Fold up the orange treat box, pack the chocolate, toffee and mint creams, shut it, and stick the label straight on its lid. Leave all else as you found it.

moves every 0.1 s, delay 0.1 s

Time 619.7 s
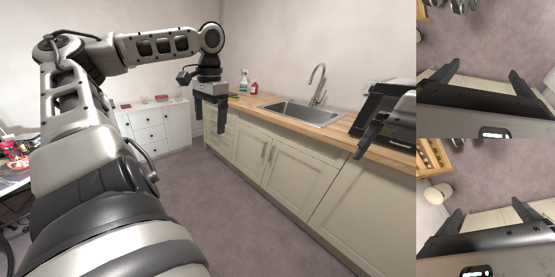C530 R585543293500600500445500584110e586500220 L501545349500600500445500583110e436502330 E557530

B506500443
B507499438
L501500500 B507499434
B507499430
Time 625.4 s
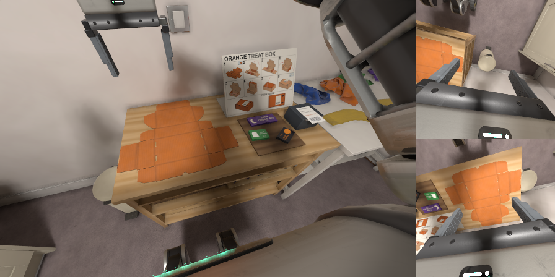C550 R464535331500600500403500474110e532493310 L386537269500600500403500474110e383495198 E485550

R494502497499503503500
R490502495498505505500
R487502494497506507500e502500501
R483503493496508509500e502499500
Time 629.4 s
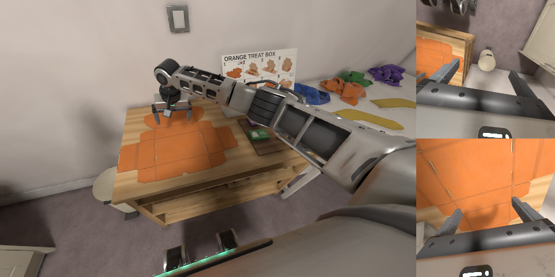C550 R469601359490599511404494474110e537551317 L386537269500600500403500474110e383495198 E485550

R526515502495500493500
R517510501496500495500
R510506501
R503502500499500499500
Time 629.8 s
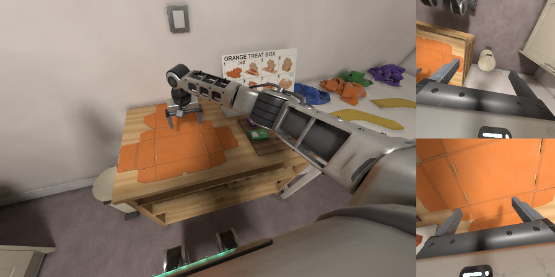C550 R478606359498600505403499474110e539552317 L386537269500600500404500474110e383495198 E485550

R501500500
hold
hold
hold
L499502500
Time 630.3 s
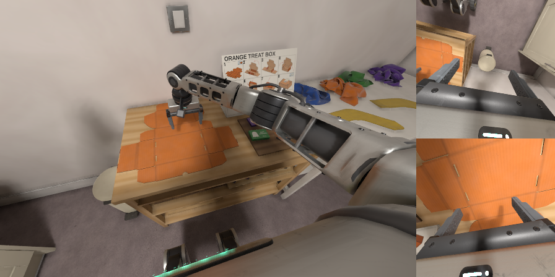C550 R478606359498600505403500474110e539552317 L386537269500600500403500474110e383495198 E485550

L498506500500498499500
L496511499500496498500
L495517499501494498500
L495524500501493497500
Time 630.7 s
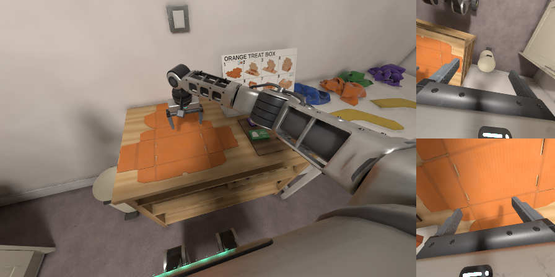C550 R478606359498600505403500474110e539552317 L384541269502600500405502470110e383496198 E485550

L496530501500492496500e491523499
L497535502500492496500e490528500
L501539504500492496500e490530502
L506543507500492495500e490533505
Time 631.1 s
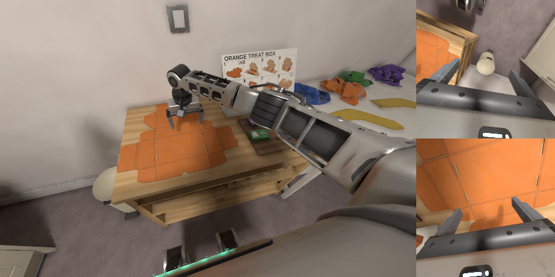C550 R478606359498600505403500474110e539552317 L383555270508600501409507459110e379506197 E485550

L512546510500493495500e490537509
L519548513499494495500e491537513
L526547516499496495500e493536518
L533547517499498495500e494537521
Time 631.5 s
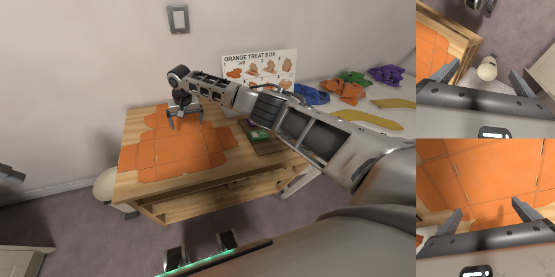C550 R478606359498600505403500474110e539552317 L389575275515599501415514450110e375522201 E485550

L539544519500500496500e496534524
L545539520501502497500e499530530
L548534520501503498500e501527534
L550531517501504499500e503523535
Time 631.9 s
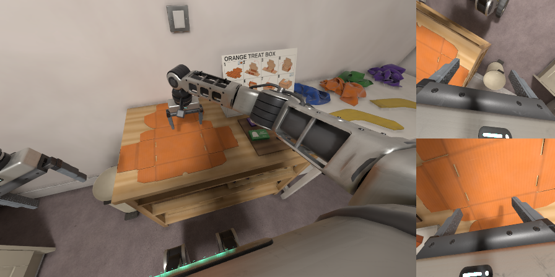C550 R478606359498600505403500474110e539552317 L407594283521598501415518450110e373537212 E485550

L550526514502506500500e505519536
L549521512502507500500e506515536
L546517509502507501500e507511535
L541515506503507501500e508507532
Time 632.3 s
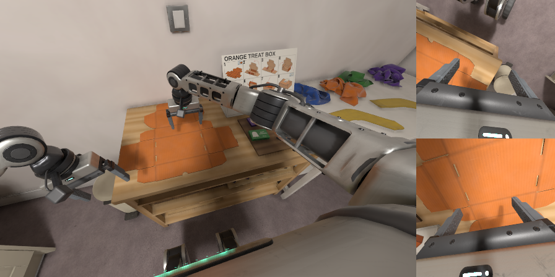C550 R478606359498600505403500474110e539552317 L429604289521598501411519459110e375546228 E485550

L537512503503507501500e508503529
L532509501503507502500e508502526
L526507501503506502500e508501523
L520506500502505501500e507500518
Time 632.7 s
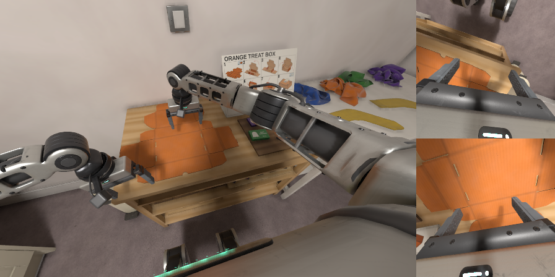C550 R478606359498600505403500474110e539552317 L445610290518598504406518470110e380548244 E485550

L515505499502504501500e505500513
L510503499e504499509
L505501499500501500500
L502500500
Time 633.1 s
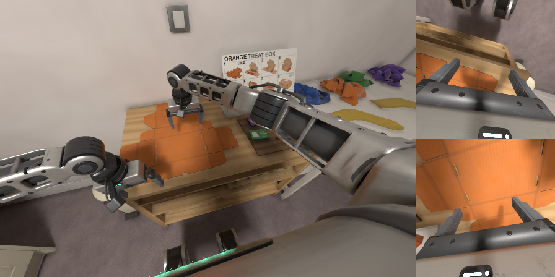C550 R478606359498600505403500474110e539552317 L450611290517598504405517474110e381548248 E485550

hold
hold
R500514500500500499490 L505510494509499499460
R500528500 L510520487518499498460
R500534500 L512523484521499498460
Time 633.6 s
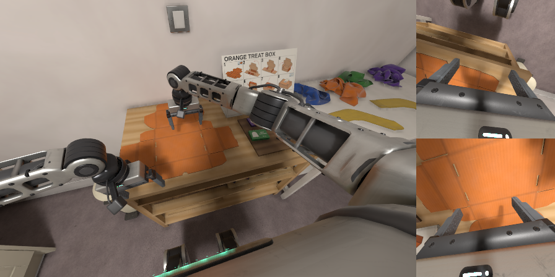C550 R478609359499600505403500474108e538553316 L451613289517598509405519475108e381549246 E485550

R500532500 L513522485522498498460
R500528500 L514522485522498497460
R499523500501500500500 L513519485520499497462
R500516500 L507510491513499498500
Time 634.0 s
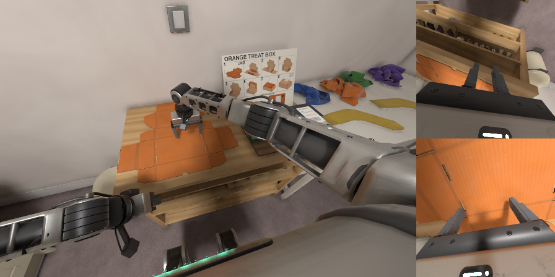C550 R478622359499600505403500474100e535558314 L457623283520589540407529480029e381558234 E485550

R500510500 L502503497
R500508500
R500508500
R500509500
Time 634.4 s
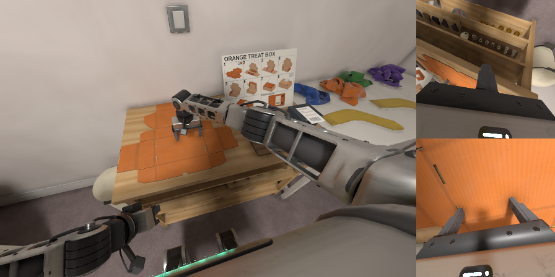C550 R478627360499600506403501474100e534560312 L459626280521584550407533483000e381562229 E485550

R500510500
hold
hold
hold
hold
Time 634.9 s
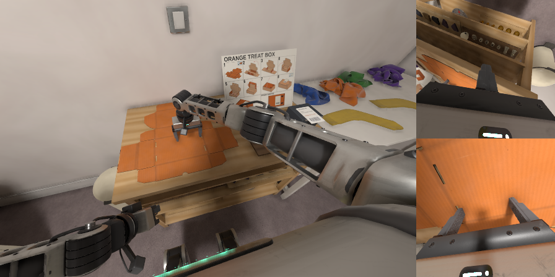C550 R478627360499600505403500474100e533560313 L459626280521584550407533483000e381562230 E485550

L500500502
R500510500
L499501502
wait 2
R499510491
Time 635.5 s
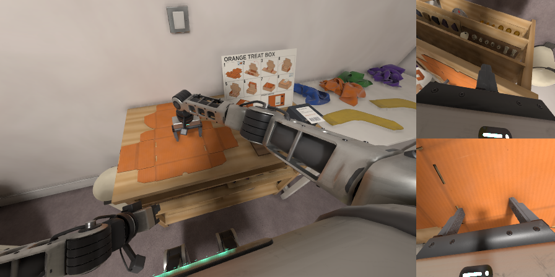C550 R478627360499600505403500474100e533560313 L458626281521584550407533483000e381562230 E485550

R498510483
R497511475
R498511473
R499511474
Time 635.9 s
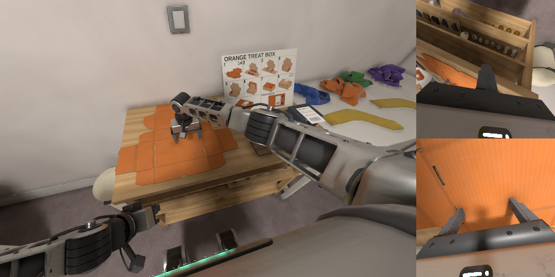C550 R477627355498600507403500474100e537562312 L459626281521584550407533483000e381562230 E485550

R499511474
R499511474
R499511473
R499511473e506508497
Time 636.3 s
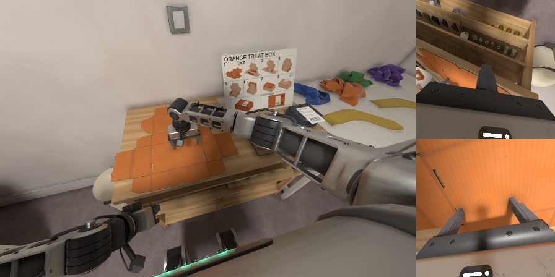C550 R475627347498600507403500474100e541565312 L458626281521584550407533483000e381562230 E485550

R499511473e505507497
R499511473
R499511475
R500512483
